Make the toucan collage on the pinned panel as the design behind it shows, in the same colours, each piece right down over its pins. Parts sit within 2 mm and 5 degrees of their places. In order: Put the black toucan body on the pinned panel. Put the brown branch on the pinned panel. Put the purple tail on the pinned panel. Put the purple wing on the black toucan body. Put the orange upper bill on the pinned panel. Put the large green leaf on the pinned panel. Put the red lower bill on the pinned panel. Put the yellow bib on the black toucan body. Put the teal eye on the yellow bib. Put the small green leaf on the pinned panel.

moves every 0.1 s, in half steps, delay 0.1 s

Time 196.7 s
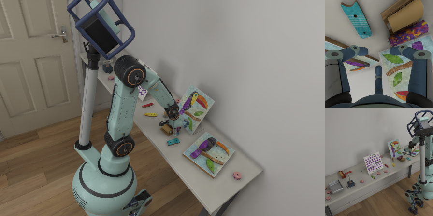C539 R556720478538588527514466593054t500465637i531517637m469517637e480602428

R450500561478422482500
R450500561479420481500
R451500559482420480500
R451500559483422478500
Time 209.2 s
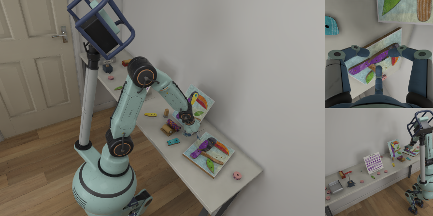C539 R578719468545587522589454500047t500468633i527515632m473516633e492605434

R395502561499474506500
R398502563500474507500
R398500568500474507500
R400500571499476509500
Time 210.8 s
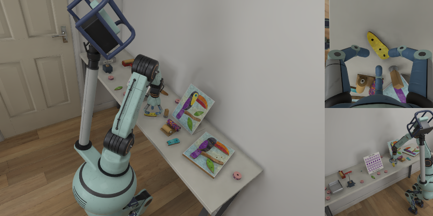C539 R514733523501600501584498555047t500468633i527515632m473516633e494613458

R500504500499500502500
hold
hold
R500506500t500498502i503502503m497502503
R502512501t500497502
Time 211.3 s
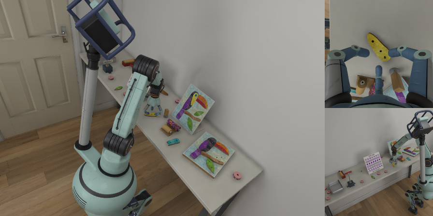C539 R513734523500600500584500555047t500468633i527515632m473516633e495614460

R501514503500498500500t500498502i502502503
R501514503
R502514501
R501516498
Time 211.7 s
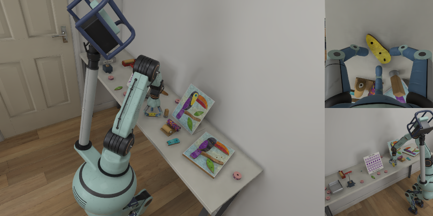C539 R513737523500600500583500556053t500466635i530517636m470518635e496615462

R500516500
R500512500
R500506500
hold
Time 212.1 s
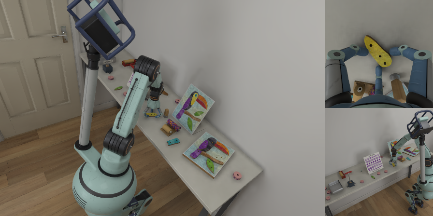C539 R514740523500600500583500556053t500466635i530518636m470518636e497616463

hold
R500502500t500506497i496497496m505497497
R500504500
Ri496498498
Rt500499500i501501500m503498499
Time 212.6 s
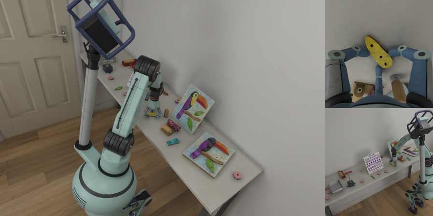C539 R514740523500600500583500556046t500470633i527516633m473516633e497617464

Rt500496502i497499499
Rt500499501i494497497m505497497
Rt500501500
Rt500503498i494497498m505498498
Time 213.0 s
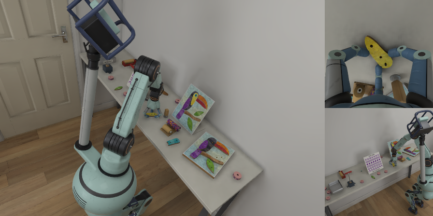C539 R514741523500600500583500556044t500468634i526515632m475514632e497617464

hold
R500498500
R503484499505500499500
R505464496513498494500i495497498
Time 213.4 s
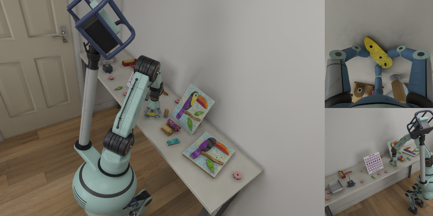C539 R514740523500600500583500556042t500470633i526515632m476512632e497616464

R512442488531496486500t500501500
R521424480548492477500m504501499
R536414470550488469500
R551414465543486467500
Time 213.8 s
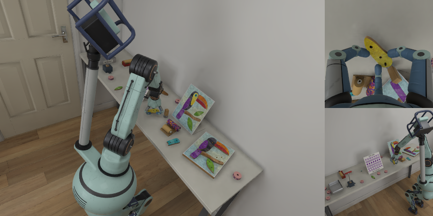C539 R516731522507598517581484556042t500470633i526515632m477512632e492608447

R571426458520484470500
R588442449498482476500
R599462447485482478500
R605476443484482476500
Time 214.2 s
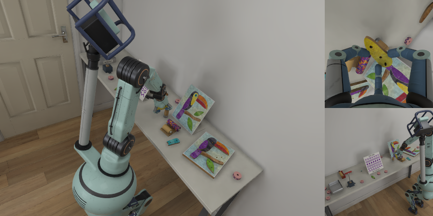C539 R532712513525587542565453559042t500470633i526515632m477512632e483603428

R606486442481480477500
R608494438478478478500
R607500440480480479500i495496498
R610502439479480481500
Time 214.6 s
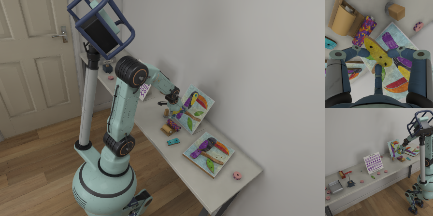C539 R555708500534587535547452574042t500470633i526515632m477512632e483603429

R610502439478480482500m504502499
R608506438478480482500
R608510438478480482500
R606514442479480485500m503501499
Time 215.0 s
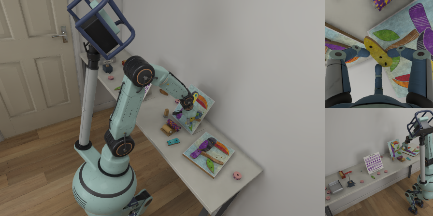C539 R579708487542587528527459587042t500469633i526514632m477512632e490605434

R605526443477482491500
R601538446476484502500
R592552454471484525500
R574562465470486547500
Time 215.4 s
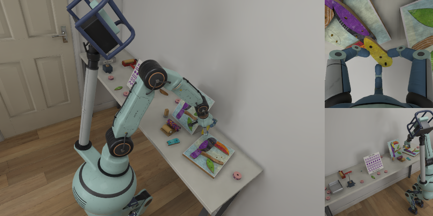C539 R602713474543588520512473596042t500469633i526514632m477512632e506610439

R557564473472490556500
R537556485479494548500
R517540491486498531500
R505528496493498517500
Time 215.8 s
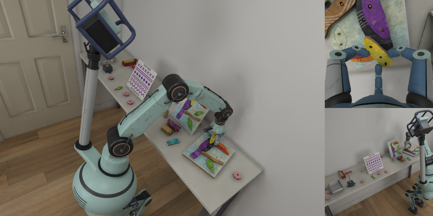C539 R614726468508600503509496600042t500469633i526514632m477512632e532627444

R501514498
hold
hold
hold
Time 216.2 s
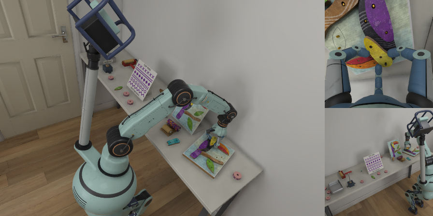C539 R614730467500600500508500600042t500469633i526514632m477512632e537632445

R499502502500502496500i494497497
R499504502503502490500
R498504499503502488500
R500504500502502489500
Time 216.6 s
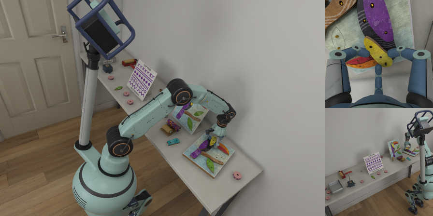C539 R614730467504600501509499600041t500469633i526514632m477512632e536631445

R499506502501500494500
R500508500
R500508500
R500508500
